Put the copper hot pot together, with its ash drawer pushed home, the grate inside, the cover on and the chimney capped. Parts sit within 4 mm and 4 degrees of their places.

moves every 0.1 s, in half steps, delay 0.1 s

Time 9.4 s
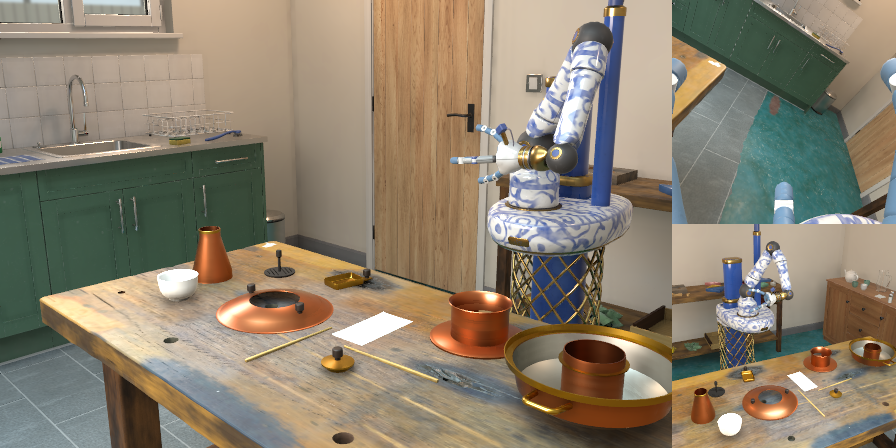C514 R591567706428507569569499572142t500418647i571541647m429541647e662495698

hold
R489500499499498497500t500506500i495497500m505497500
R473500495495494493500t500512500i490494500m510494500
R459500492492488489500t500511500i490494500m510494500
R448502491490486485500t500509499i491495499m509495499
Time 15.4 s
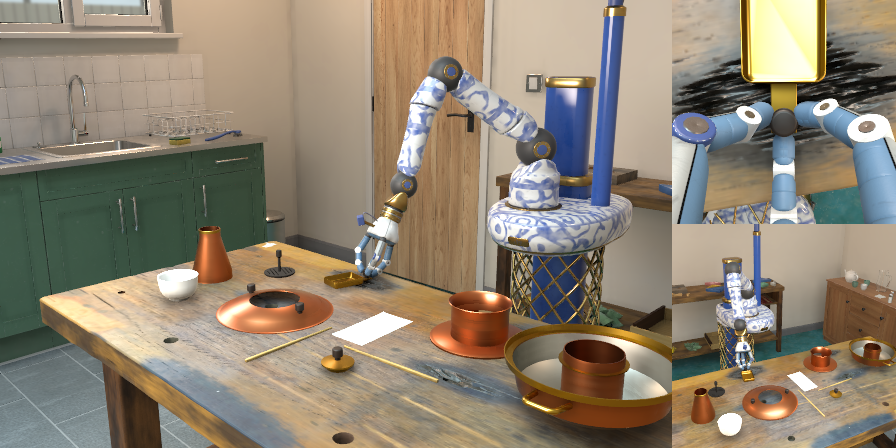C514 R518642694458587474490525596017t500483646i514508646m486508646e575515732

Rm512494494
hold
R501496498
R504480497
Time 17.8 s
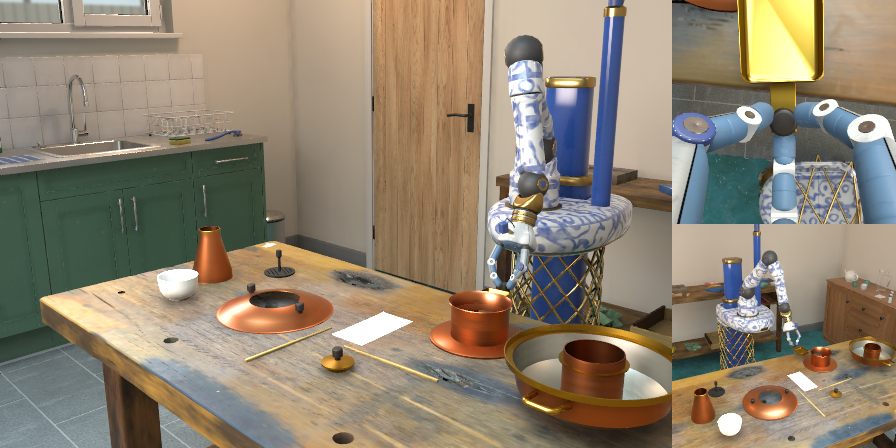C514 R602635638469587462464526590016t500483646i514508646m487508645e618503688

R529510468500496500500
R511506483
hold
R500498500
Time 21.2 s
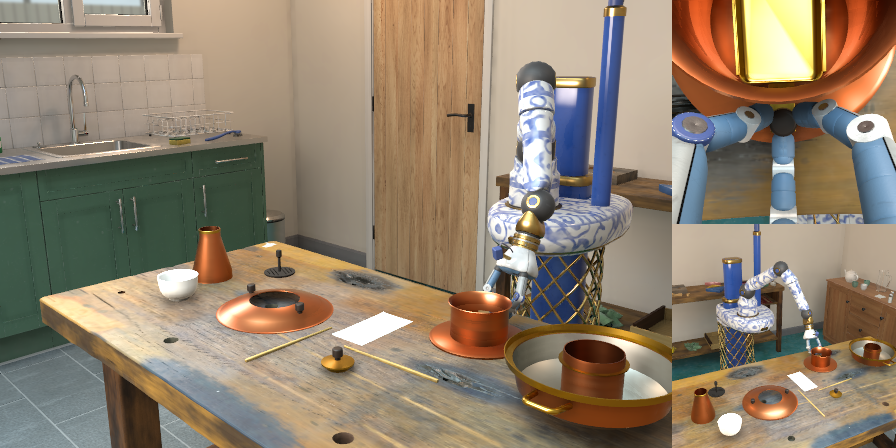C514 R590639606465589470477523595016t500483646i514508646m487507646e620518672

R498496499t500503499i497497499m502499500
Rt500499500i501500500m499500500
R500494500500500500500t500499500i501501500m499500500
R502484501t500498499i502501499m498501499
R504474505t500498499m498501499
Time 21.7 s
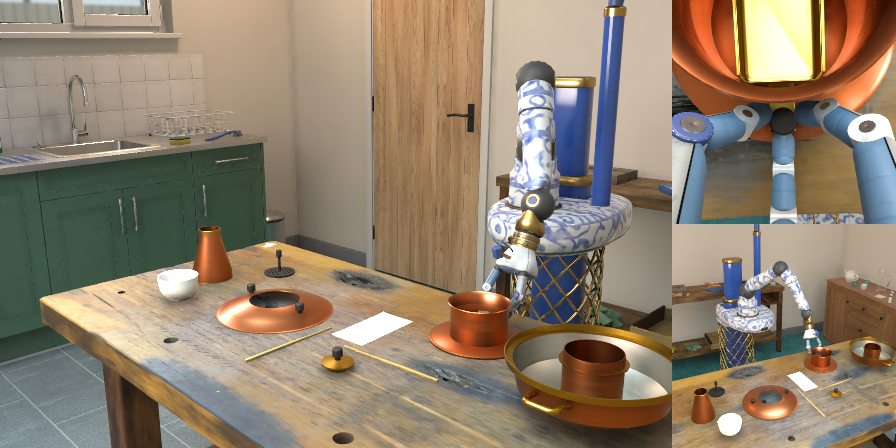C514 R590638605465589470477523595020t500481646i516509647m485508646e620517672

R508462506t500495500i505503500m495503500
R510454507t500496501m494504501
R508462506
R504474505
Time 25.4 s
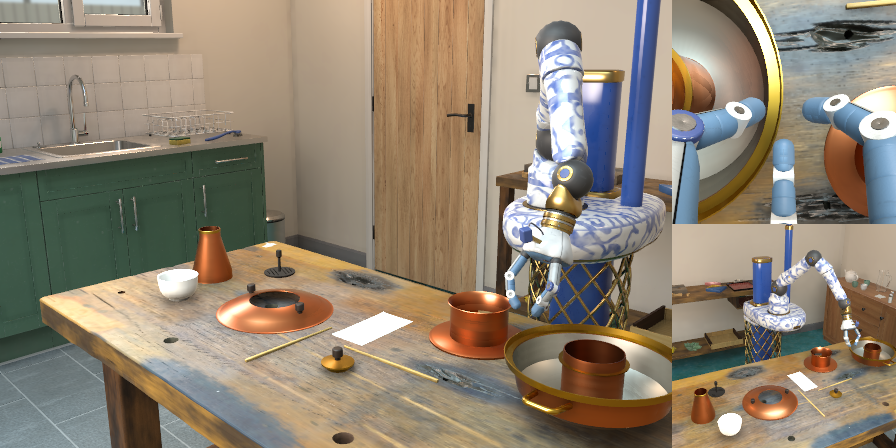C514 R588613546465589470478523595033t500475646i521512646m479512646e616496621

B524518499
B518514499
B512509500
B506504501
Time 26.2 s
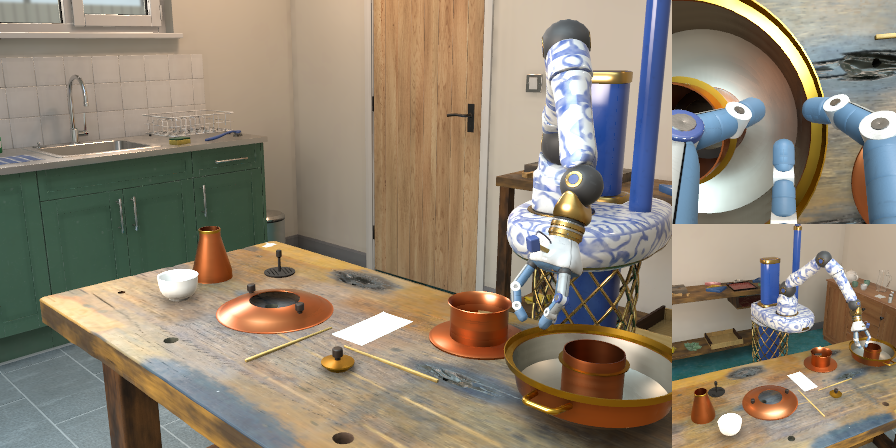C514 R587613534465589470478523595033t500475646i521512646m479512646e615496606

R505492512497494501500t500495500i504503500m496503500
R511480522494488503500t500490500i509505500m491506500
R522464530490480506500t500485500i513508500m487508500
R532454529487474507500t500483500i516509500m484509500
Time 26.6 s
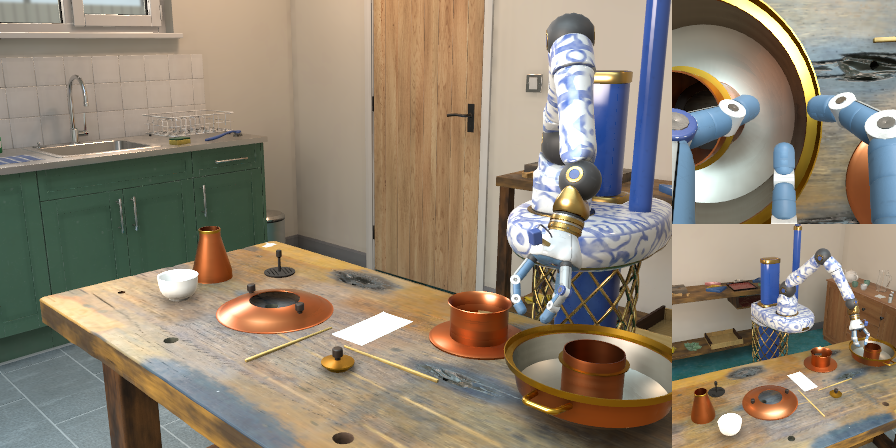C514 R590609537466586463468527591050t500466646i528516646m472517646e621491610

R543448516486470506500t500482500i516509500m484509500
R552450496486468506500t500482500i517509500m483509500
R554464463489468503500t500482500i517510500m483510500
R550480440495468502500t500482500i517510500m483510500
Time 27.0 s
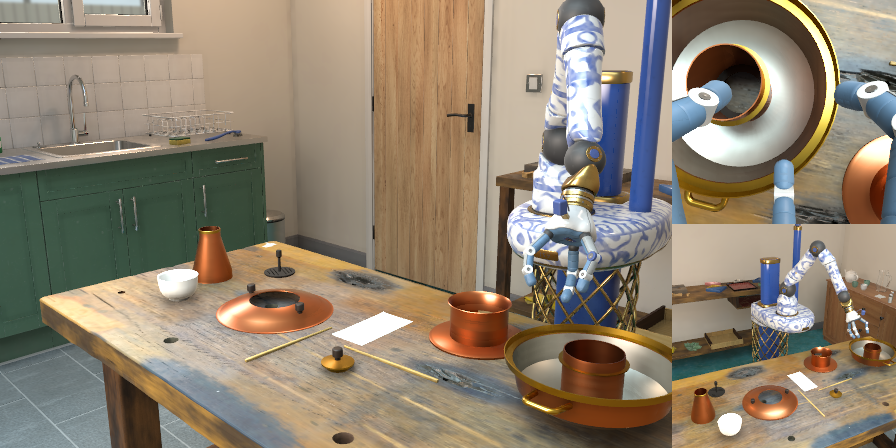C514 R601598536473580446447534578095t500444647i548527647m452527647e625484618

R534500445503476499500t500486500i513508500m487508500
R514516462508486498500
R508516468511488497500t500496500
R508508468510490498500
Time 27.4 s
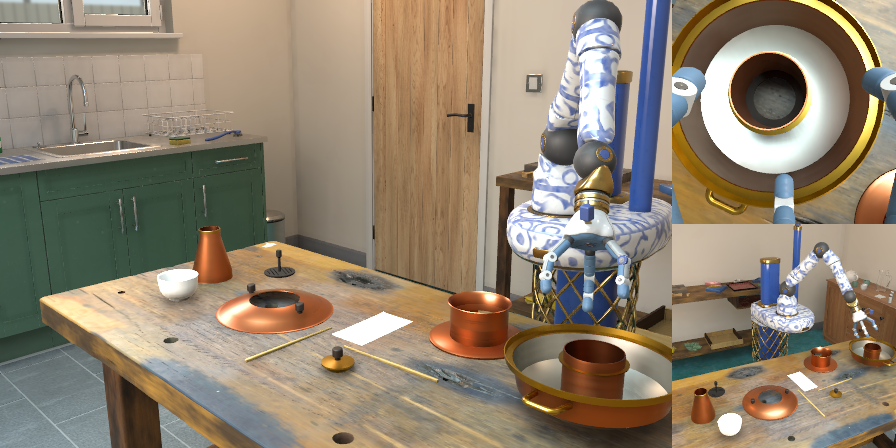C514 R606601526482583448437531571124t500430647i560535647m440535647e640489609

R506512467515490497500
R497524467523488494500
R498528470531488494500
R496526478533490493500
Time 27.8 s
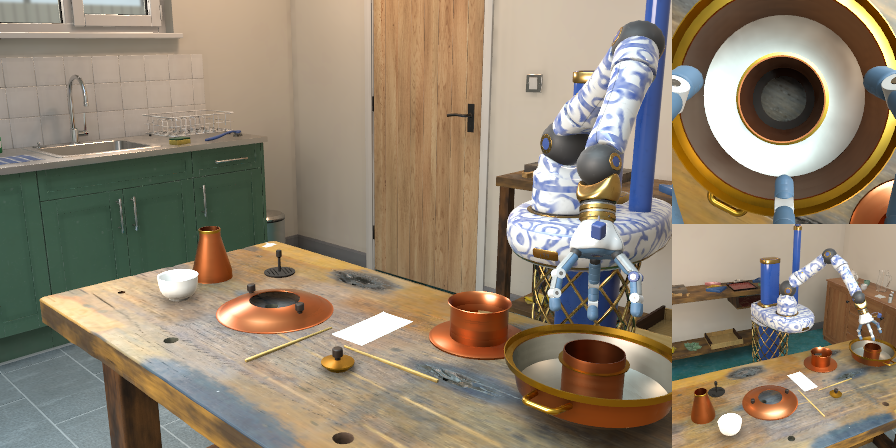C514 R607605520488590459432523569125t500429647i561535647m439535647e650498602

R496522482533492493500
R495522484534492491500
R497520485532492490500
R497518485530492491500
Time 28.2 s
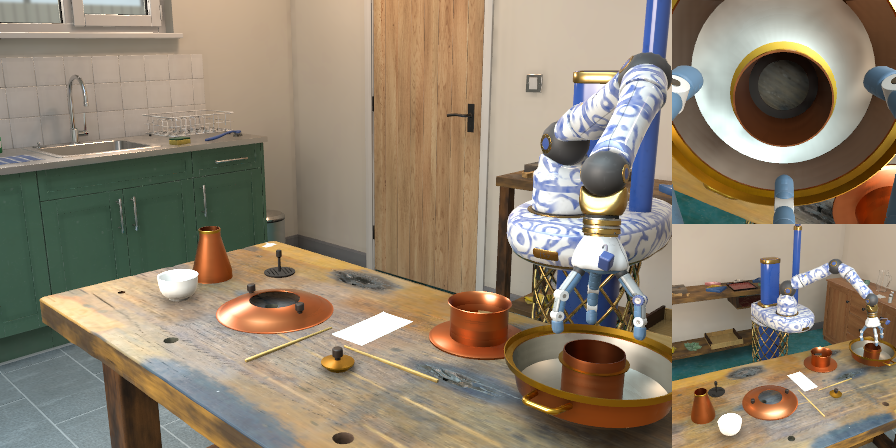C514 R607610516496599484428508569125t500429647i561535647m439535647e650513591

R498514487523494494500
R498512492516496495500
R500506496509498496500
hold
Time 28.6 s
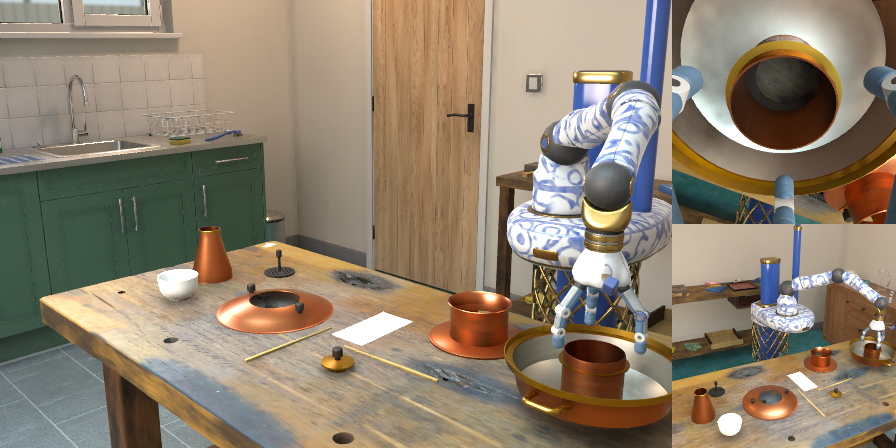C514 R607614515500600500425500567125t500429647i561535647m439535647e642526584

hold
R500502500
R501518503499498502500
R502536505
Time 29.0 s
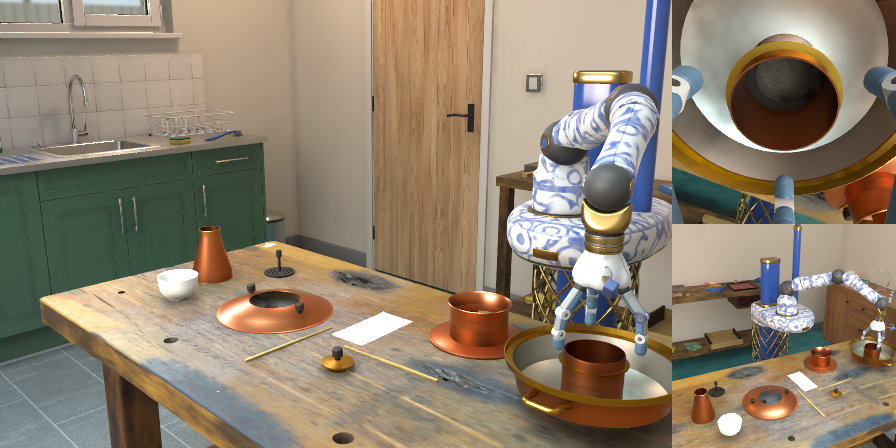C514 R607615515500600500425500566125t500429647i561535647m439535647e642527583

R502544505500498500500
R501546503t500504500i498499500m502499500
R500540500t500506500i496498500m504498500
R502532501
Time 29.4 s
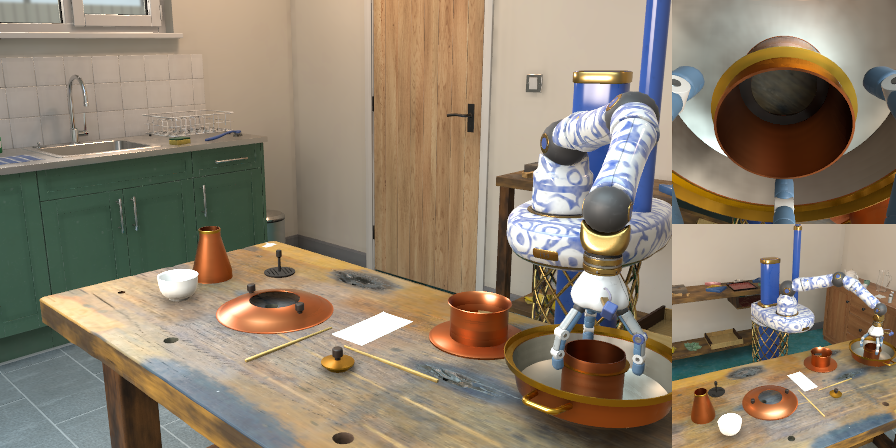C514 R607624515500600501424499565122t500431647i560535647m440535647e642531582

R502518501t500503500i496498500m504498500
R500506500t500502500
Rt500500501i500499500m500499500
Rt500504501i492495501m508495501
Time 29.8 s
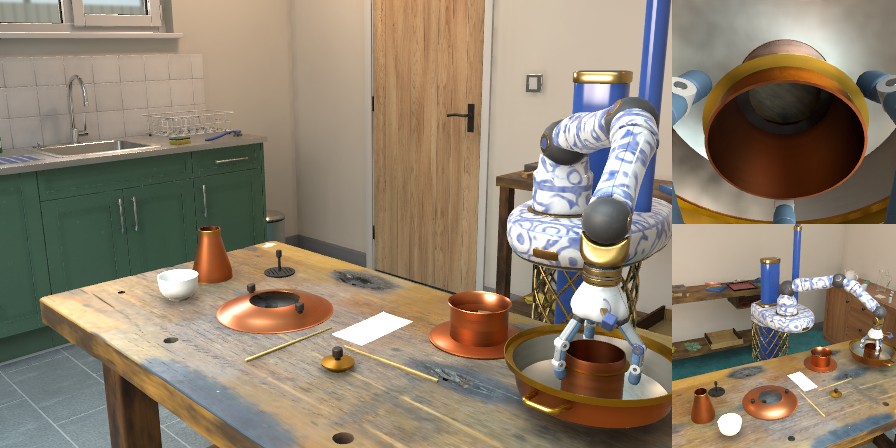C514 R607627515500600500424500565113t500435647i556533647m444533647e641533582

Rt500501500i498499500m502499500
Rt500503500i497498500m504498500
Rt500502499i502501499m503498499
Rt500503500
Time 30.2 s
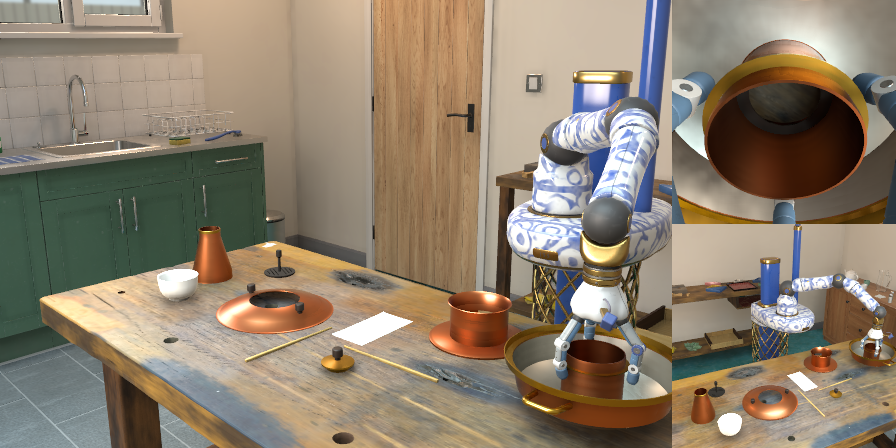C514 R607627515500600500424500565106t500438647i553530647m448530647e641533582

Rt500503500m499500500
Rt500504500
Rt500499500i499499500m501499500
Rt500512500i482490500m519489499
Rt500525497i466480495m535480493
Rt500536494i457475489m544475487
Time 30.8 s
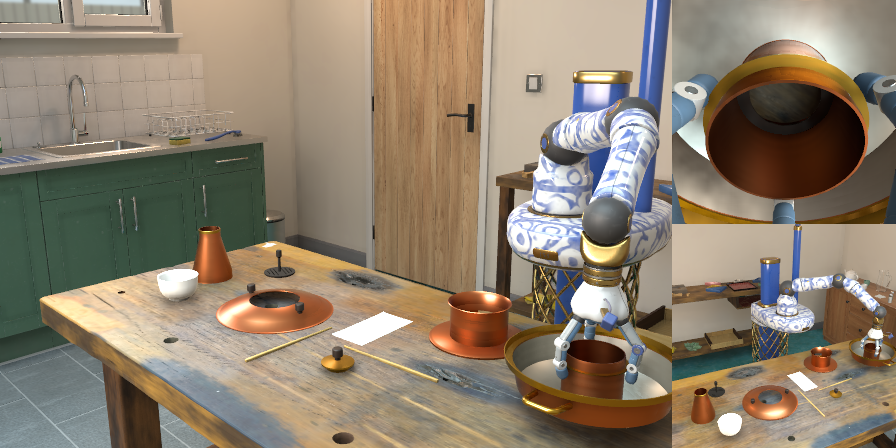C514 R607628515500600500424500565099t500442647i550529647m451528647e641533582

hold
Rt500532494m541476488
hold
hold
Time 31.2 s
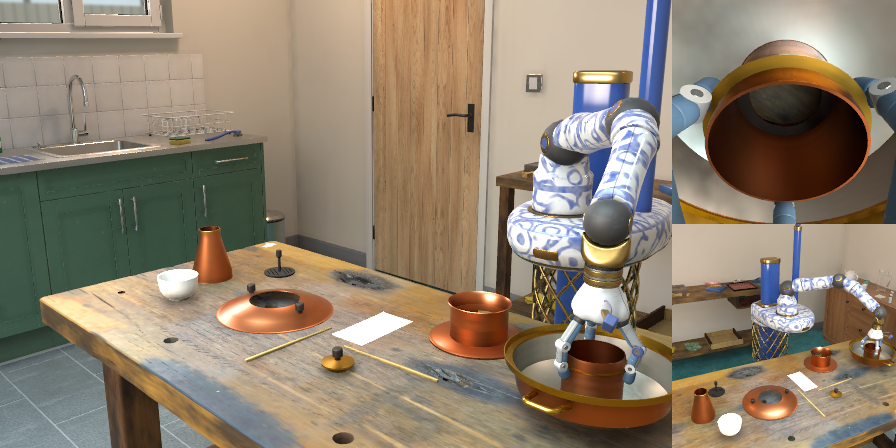C514 R608628515499600501424499565095t500445646i549529646m453528646e642534582

hold
R499474502500498500500
R498454504500494500500i460474490
R496432507498484499500e508460511
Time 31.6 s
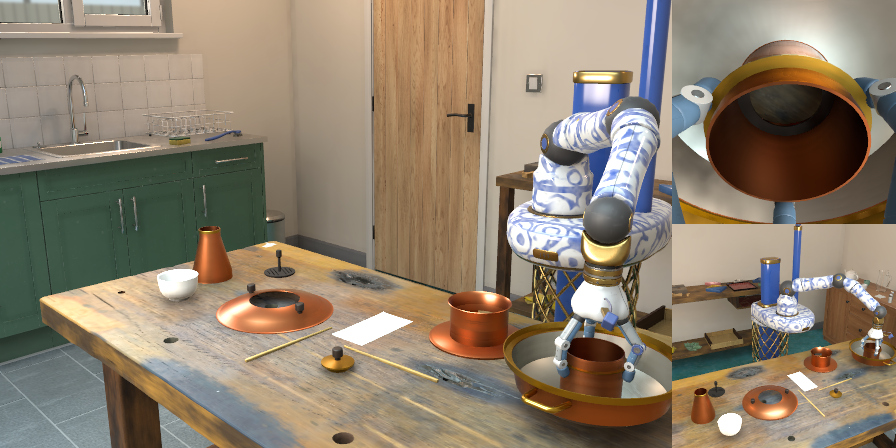C514 R607625515499600501423499564096t500445646i549530646m453528646e642531582

R493414517498474499500
R490416531501466498500
R486426543501464498500
R479438552500464500500i460473489m540475488
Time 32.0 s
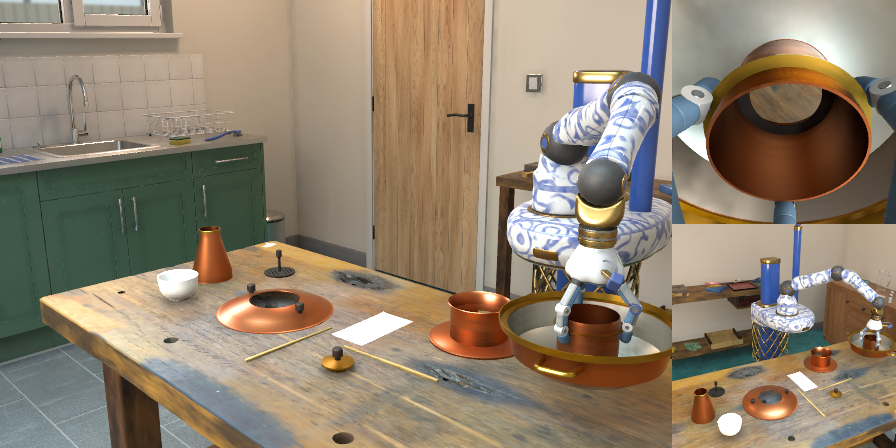C514 R605611520500600500412500547096t500445646i550529646m453528646e643522586

R476446558500464500500
R475456564502464501500
R473462567502464501500
R472466569503464499500
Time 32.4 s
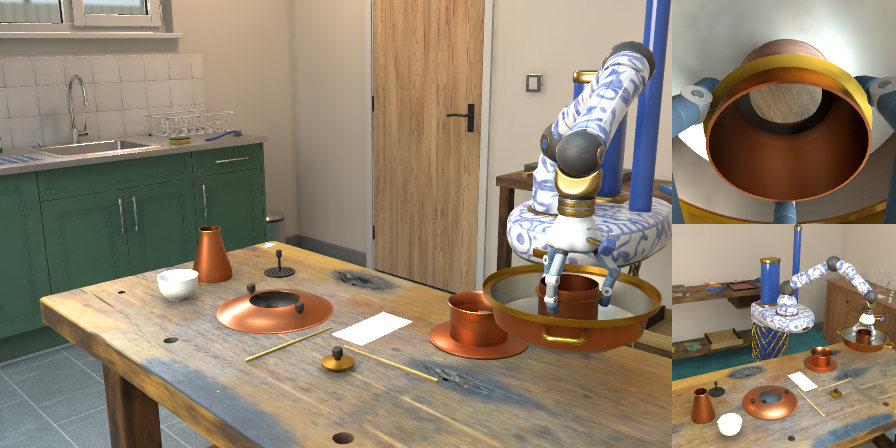C514 R599601535499600500401499517096t500445646i550529646m453528646e642504595

R472468569503464499500m539474488
R474472570500464500500
R473476572500464500500
R470480573503464499500e485468533
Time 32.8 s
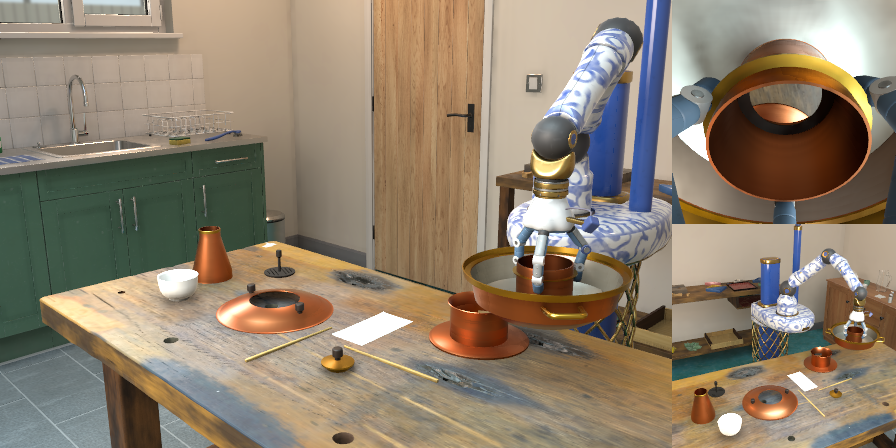C514 R592597550500600500401500489096t500444646i550529646m453528646e638494604

R471484571503464499500
R471486571500464500500
R471486571500464500500
R470490573501464498500
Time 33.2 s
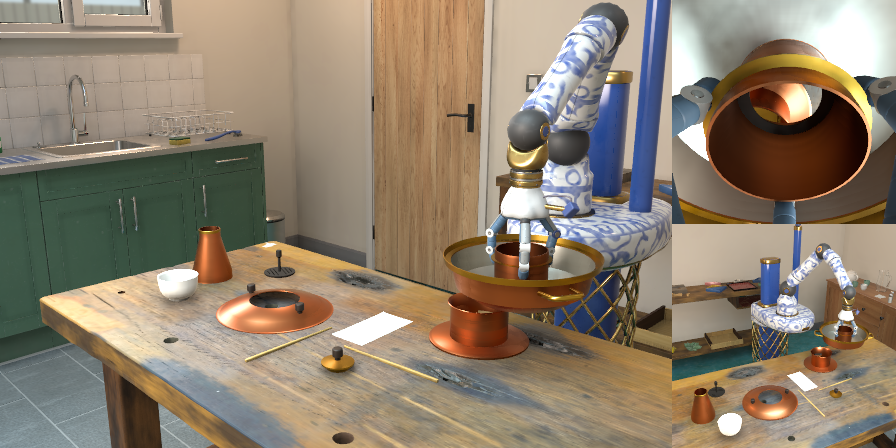C514 R586596564500600500406500465096t500444646i550529646m453528646e635488610

R473494572501464498500
R471498571502464501500
R472500569502464501500
R475506564500466500500i461473489m539473488
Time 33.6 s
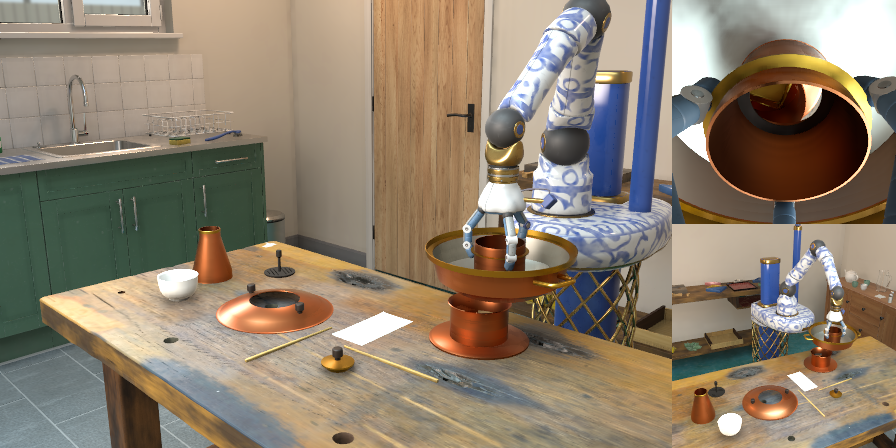C514 R579597579500600501420500440096t500444646i550529646m453528646e629483618

R478510558500470500500
R486510540500478500500
R493510521501486498500
R498502508500492500500
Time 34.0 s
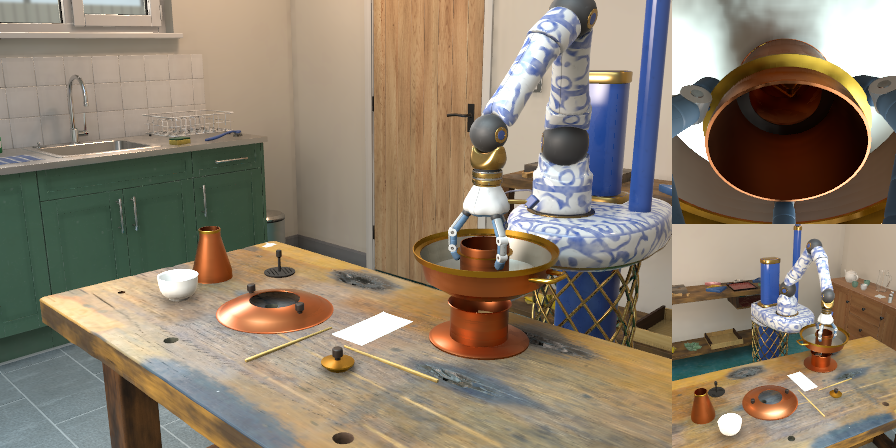C514 R575601590500600500434500425096t500444646i550528646m453527646e623481622

hold
R502490501500500500500
hold
R500494500
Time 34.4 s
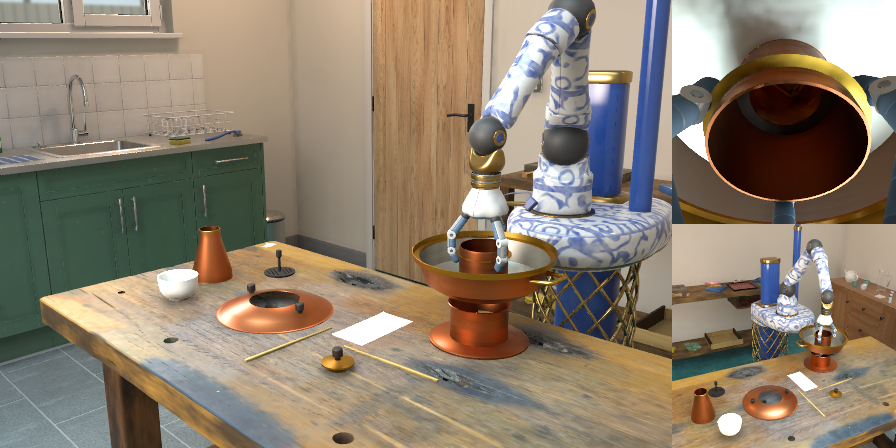C514 R574602590500600501436500423096t500444646i550528646m453527646e622482622

R496500503498500504500
R494510506497500505500
R497514505
R498514504497502501500
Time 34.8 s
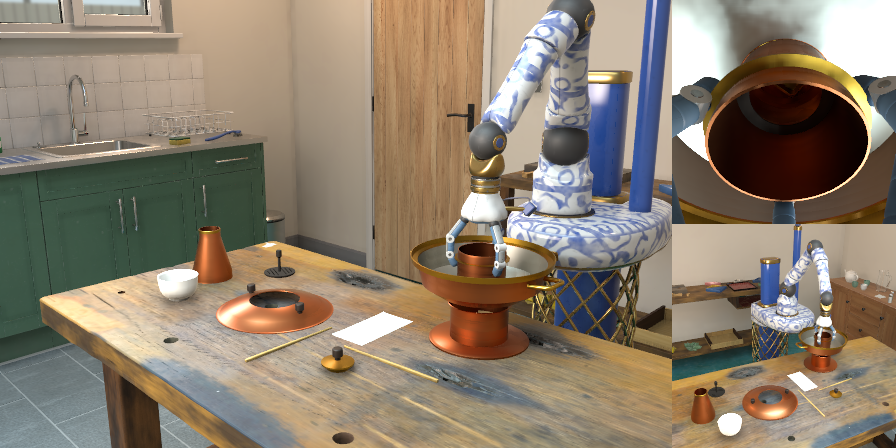C514 R573605591498600500436498423096t500444646i550528646m453527646e622482621

R499512502
R502510501499500502500
R502502501
hold
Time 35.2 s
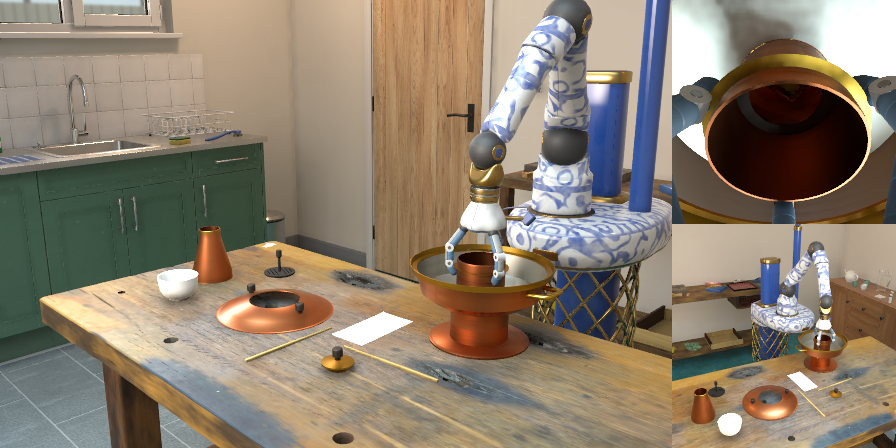C514 R573610591497600499435497424096t500444646i550528646m453527646e619484619

hold
R500500500t500517499i479485498m520486497
R500498500t500501500i500500501m500500501
Rt500499500i501500500m499500500
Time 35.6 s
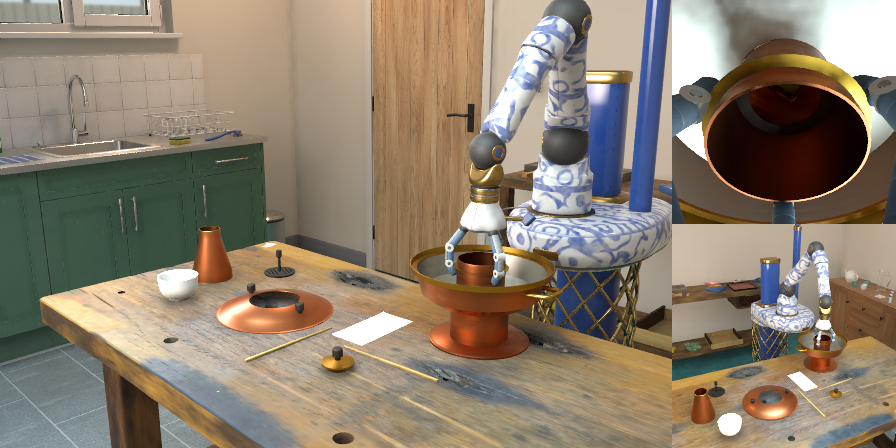C514 R573610591497600498435497424098t500443646i551529646m452527646e619484619

R500494500t500499500i501501500m499501500
R500478500t500499500i501500500
R498460499t500499500i501501500m499501500
R495438493495498504500t500494500i505503500m494503500
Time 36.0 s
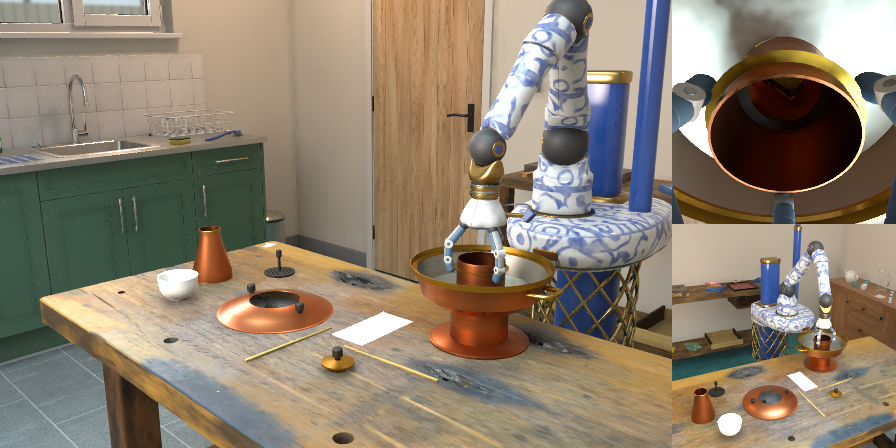C514 R573607591497600499435497424107t500439646i555531646m447530646e620483620

R488428484488500510500t500489500i509506500m489507500
R476440473483500516500t500487500i510506500m488507500
R467456464477500522500t500492501i506504500
R464466461474500523500m497502500
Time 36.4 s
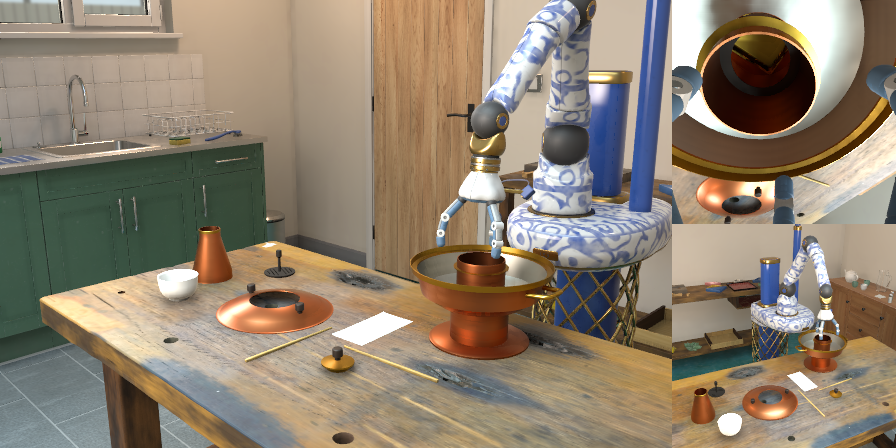C514 R568592585486598485437480425131t500426646i564537647m436537647e625477631

R464468461474498523500
R466472462476498524500
R469476465478500520500
R477482474484500514500
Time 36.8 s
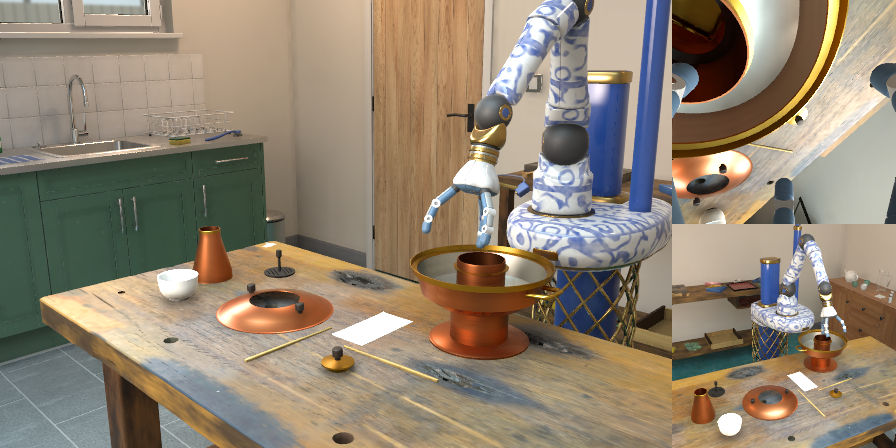C514 R560586576471590468442457431133t500426647i564537647m435537647e625475635

R485488485488500510500
R495494493
hold
R500500500499500502500
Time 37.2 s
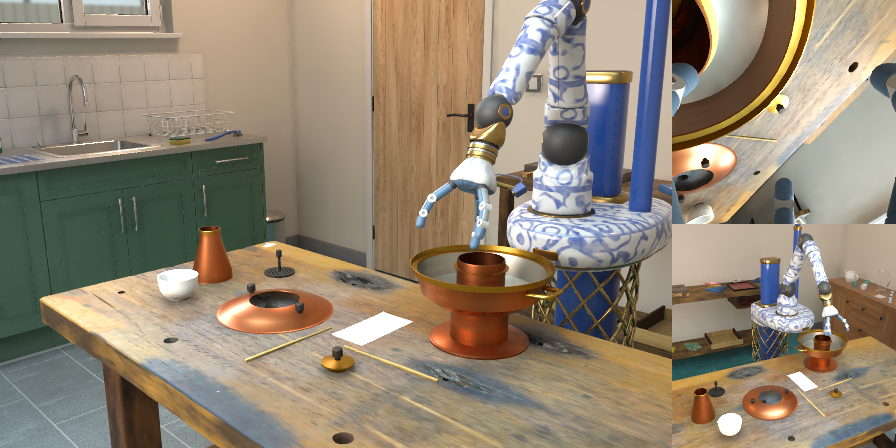C514 R558584573467587464444451433133t500426647i564537647m435537647e624475636

hold
hold
hold
B501495500
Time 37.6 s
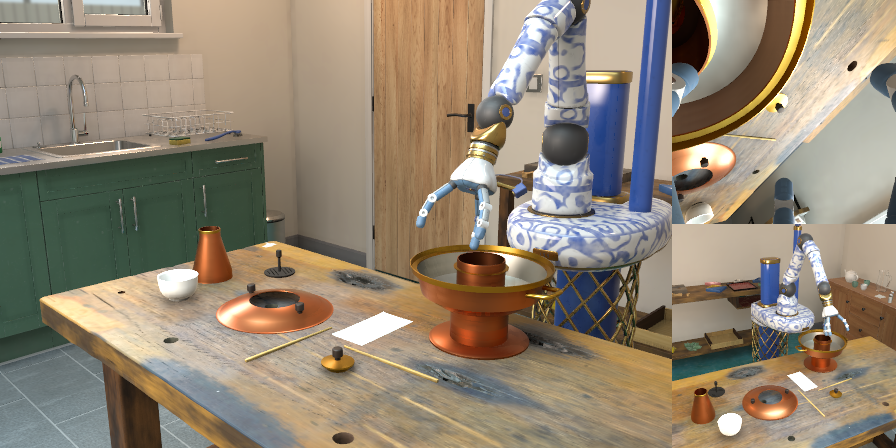C514 R558584573466587463444450433133t500426647i564537647m435537647e624475636

B502486500
B503475500
B504466499
B505459499
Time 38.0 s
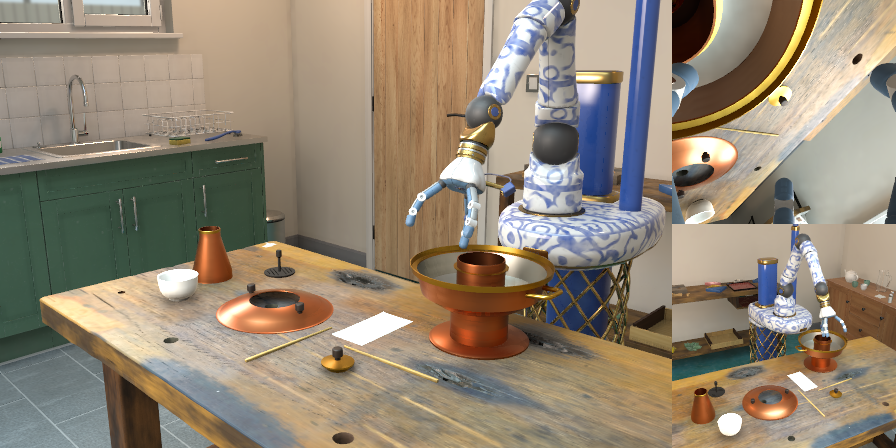C514 R550584579466587463444450433133t500426647i564537647m436537647e616475642

B506452499
B506446500
B507443499
B507442499
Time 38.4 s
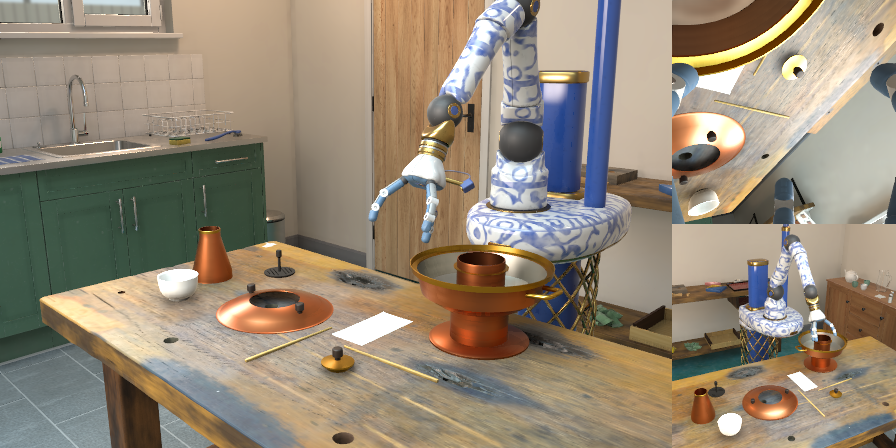C514 R533584590466587463444450434133t500426647i564537647m436537647e601475651

B507441499
B507443499
B507447499
B506452500
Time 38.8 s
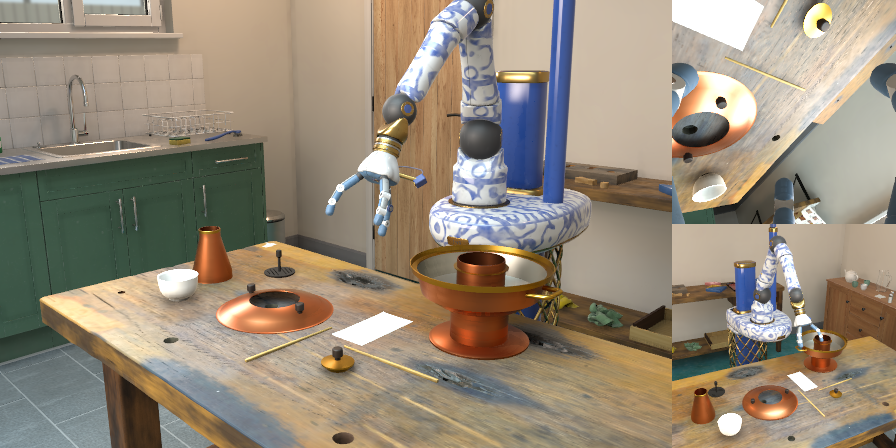C514 R508584606466587463444450434133t500426647i564537647m436537647e575475669

B505458500
B504466499
B503475499
B502485500
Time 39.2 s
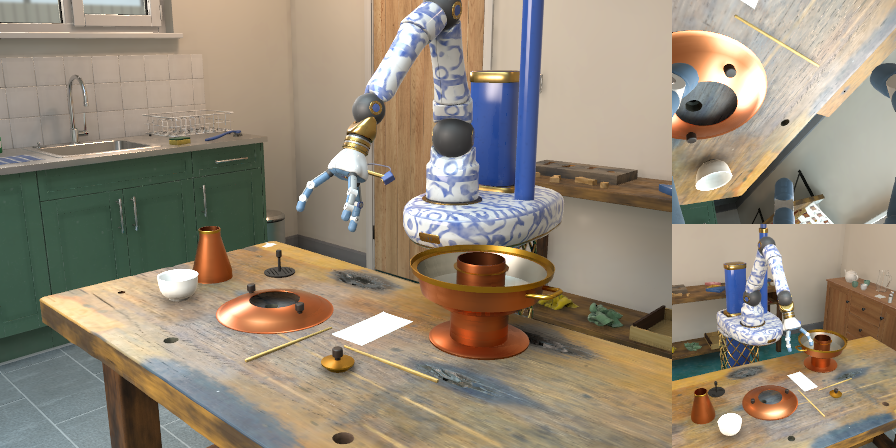C514 R495584615466587463444450434133t500426647i564537647m436537647e561475678

hold
hold
hold
hold
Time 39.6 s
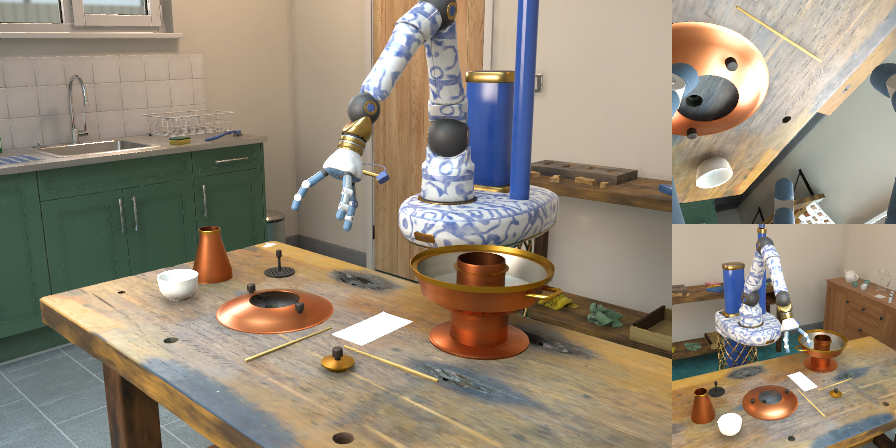C514 R494584615466587463444450434133t500426647i564537647m436537647e560475678

R496498503
R488488510497506501500t500506500i494497500m505497500
R474476518493512501500t500512500i490494500m510494500
R461464531489518499500i490494500m510494500
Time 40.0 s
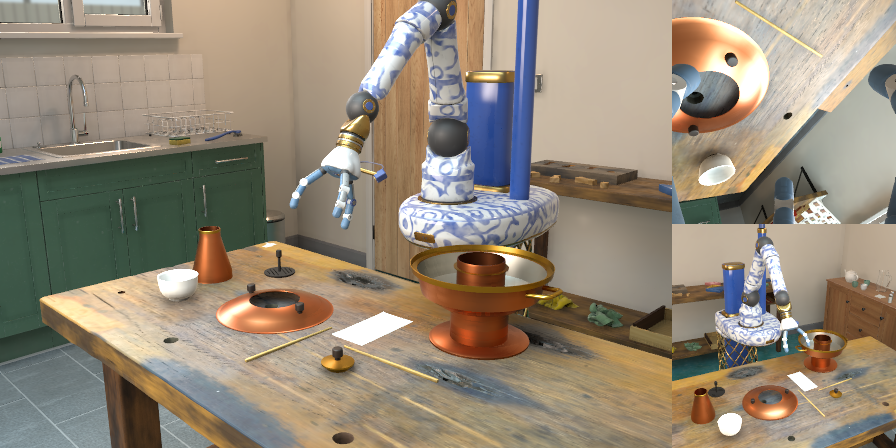C514 R492582617465586463442449436126t500429647i562536647m438536647e561474679

R449458541487524500500t500508500i490494500m510494500
R445458548488528501500i489494500m510494500
R445462552488526501500t500504500i489494500m510494500
R447472558489526499500t500505499i490494500m510494500
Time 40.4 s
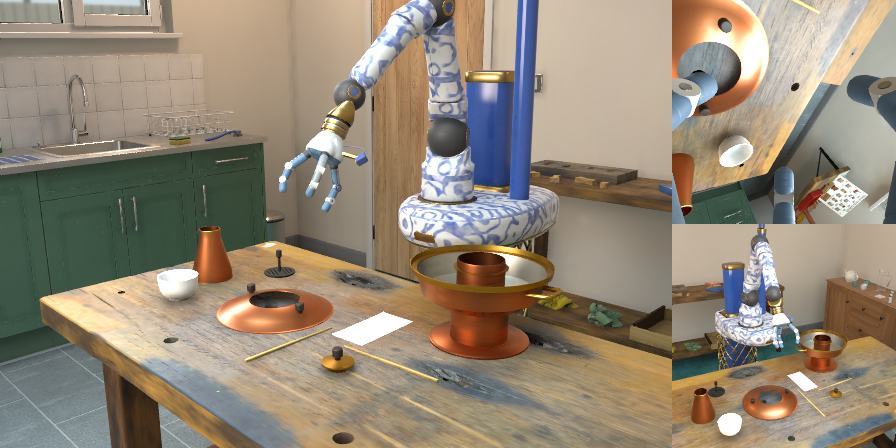C514 R479572628458582462430444455097t500440647i547527647m452527647e560472687

R447480565489526499500t500507499i490494500m510494500
R452488569489526499500t500509500i490494500m510494500
R456498574489528499500t500509500i490494500m510494500
R462510575489528499500t500509500i490494500m510494500
